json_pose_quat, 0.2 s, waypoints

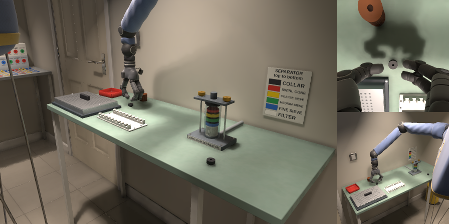R 816 -280 889, -1 0 -100, -64 -77 0, 42, tips 0 -33 159, 15 32 160, -15 31 160. Base. Camera -481 -652 1267, 94 12 -32, 13 -99 0
{"arm": {"position": [0.816, -0.280, 0.889], "rotation": [0.001, -0.940, 0.340, 0.005], "gripper": 0.042, "thumb": [0.000, -0.033, 0.159], "index": [0.015, 0.032, 0.160], "middle": [-0.015, 0.031, 0.160]}, "base": [0.000, 0.000, 0.000]}

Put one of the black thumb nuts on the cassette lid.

{"arm": {"position": [0.815, -0.279, 0.884], "rotation": [0.001, -0.940, 0.341, 0.005]}}
